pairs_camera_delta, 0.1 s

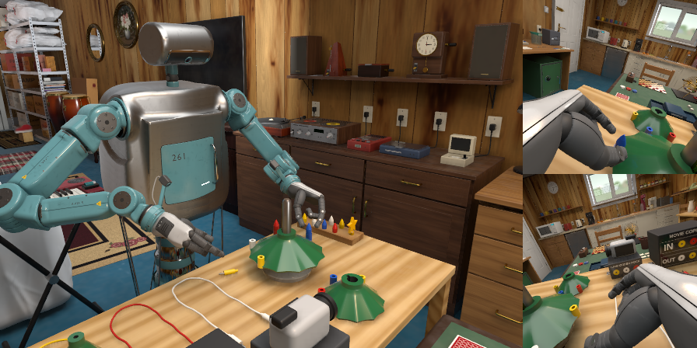R -111 165 883, 76 44 48, 40 26 -88, 44, tips 15 6 125, 15 87 126, 6 44 74. L 131 133 1036, -11 79 -60, -99 -3 14, 13, tips 15 -27 125, 16 -67 126, 6 -44 73. Base. Camera 1345, -2 -96 -29

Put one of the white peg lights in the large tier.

R: position x=+0 y=+0 z=+0 grip=-1 thumb thumb_x=+0 thumb_y=+0 thumb_z=+0 index index_x=+0 index_y=+0 index_z=+0 middle middle_x=+0 middle_y=+0 middle_z=+1 | L: position x=+7 y=-18 z=+24 rotation rx=+0.0 ry=+0.1 rz=+0.0 grip=+1 thumb thumb_x=+0 thumb_y=+1 thumb_z=+0 index index_x=+0 index_y=+0 index_z=+0 middle middle_x=+1 middle_y=+0 middle_z=+1
